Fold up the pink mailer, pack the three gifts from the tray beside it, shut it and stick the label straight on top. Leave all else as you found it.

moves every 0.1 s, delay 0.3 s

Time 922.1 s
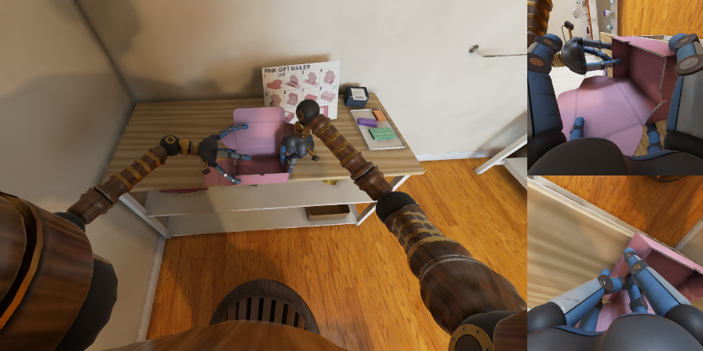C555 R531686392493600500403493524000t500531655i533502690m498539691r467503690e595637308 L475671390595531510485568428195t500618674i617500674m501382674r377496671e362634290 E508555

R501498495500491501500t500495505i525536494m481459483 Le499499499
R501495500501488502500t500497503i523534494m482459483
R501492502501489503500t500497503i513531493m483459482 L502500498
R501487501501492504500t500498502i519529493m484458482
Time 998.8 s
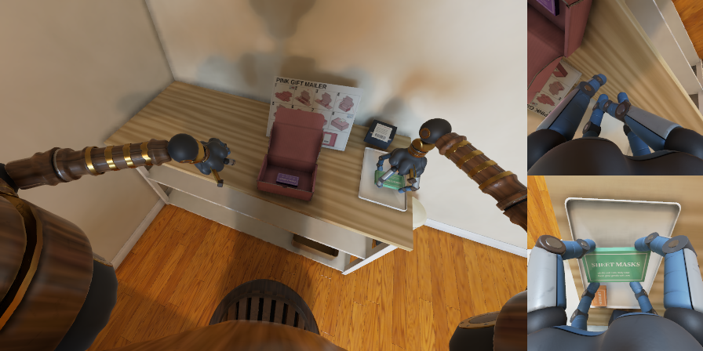C555 R637688370500600500456500590101t500440678i560498678m498561678r437502678e655608267 L457666380521583552469556423000t500472660i532495689m499464690r475496688e347593304 E508555

R494481499i484507497m506484497r519490496e503489503
R487466498
R477467496
R466477496500499500500
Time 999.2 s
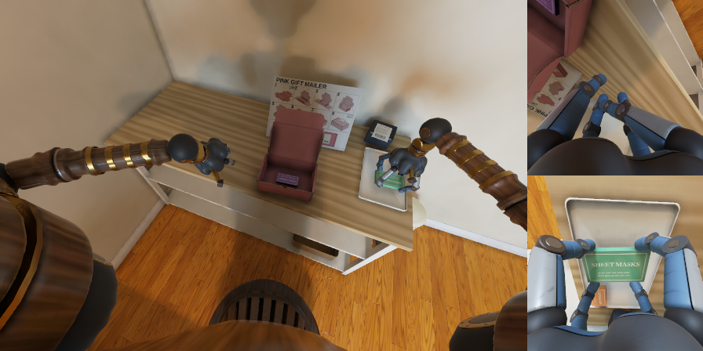C555 R636685370500600500456500590101t500440678i560499678m498561679r437501678e656606267 L457666380521583552469556423000t500472660i532495689m499464690r475496688e346593304 E508555

R456486496e495500512
R450492495499499501500i484508497r519489496e493501515
R447494494499498501500e491503517
R447494494500498500500m507484497r519488496e490505518
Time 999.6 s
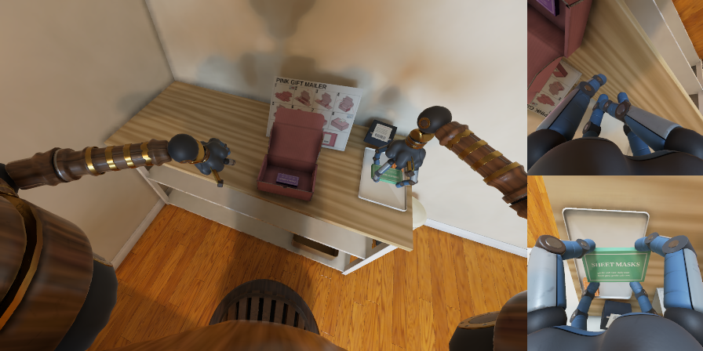C555 R623675369501600501456500590101t500440678i560499678m498561679r437501679e656604270 L457666380521583552469556423000t500472660i532495689m499464690r475496688e347593304 E508555

R447494494e488506520
R448494494500499501500i489499497m501488497r519491496e486506522
R447494495500498501500e485504524
R447495494e483505525
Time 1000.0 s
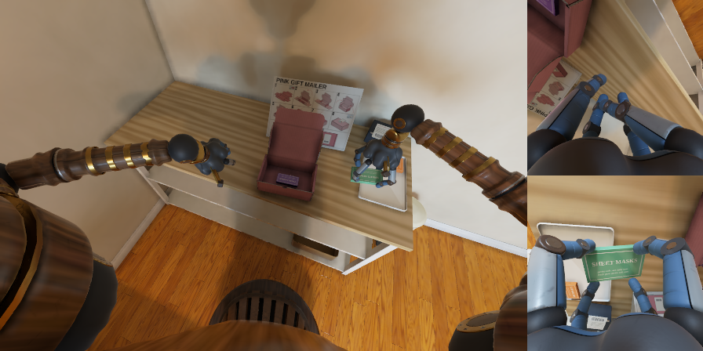C555 R599672367501600500454500589088t500440678i547506676m504548676r437501679e652605277 L457666380521583552469556423000t500472660i532495689m499464690r475496688e347593304 E508555

R448496493500498501500e481505526
R448497493
R448499493499498500500
R449500495
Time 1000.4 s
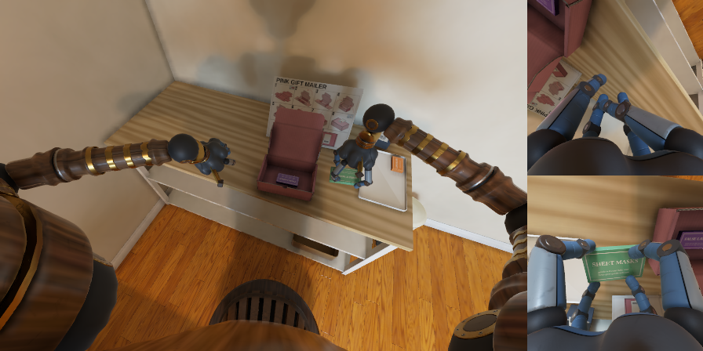C555 R579671365501600501452500588084t500441678i544500675m500544675r438502679e648607284 L457666380521583552469556423000t500472660i532495689m499464690r475496688e347593304 E508555

R450501500500499501500e472505529
R451502506e470502530
R453502513e465501533
R454502519e463500533
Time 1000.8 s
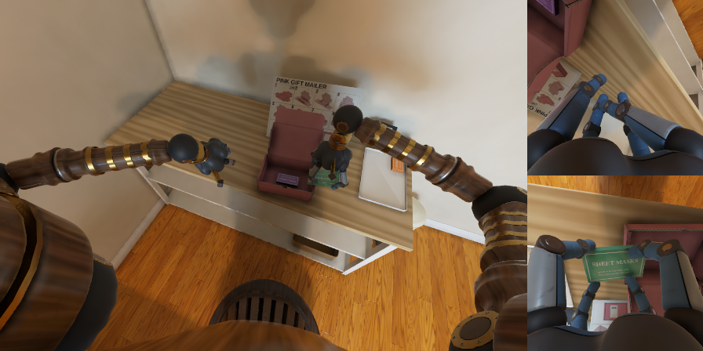C555 R554671363500600500450501587084t500441678i544500675m500544675r438502679e635610299 L457666380521583552469556423000t500472660i532495689m499464690r475496688e347593304 E508555

R458504521
R464506520
R474513516
R484518513
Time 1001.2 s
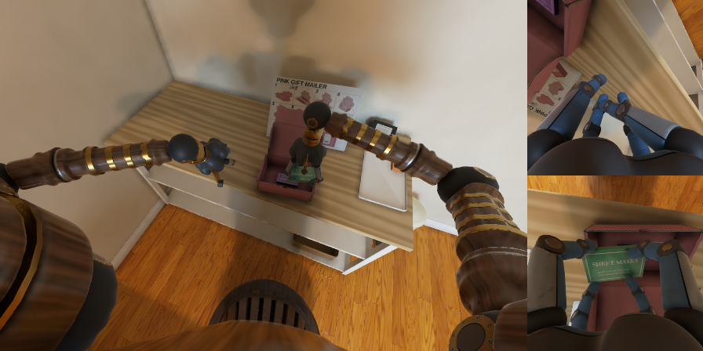C555 R534672371500600499450501587084t500441678i544500675m500544675r438502679e619610313 L457666380521583552469556423000t500472660i532495689m499464690r475496688e347593304 E508555

R494522508
R500525504e495508498
R502525501
R502522500
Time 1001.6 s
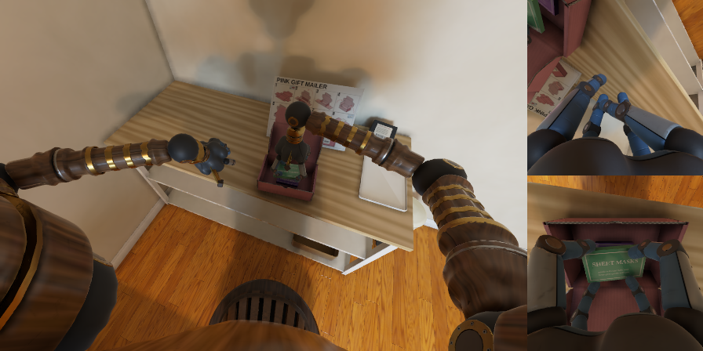C555 R525680377500600499450501586084t500441678i544500675m500544675r438502679e610613317 L457666380521583552469556423000t500472660i532495689m499464690r475496688e347593304 E508555

R502521499
R501520499t500509498r514492497
R501512498t500503499r505497499
R502509498500500499500t500501500i501501501m500501502r500501500
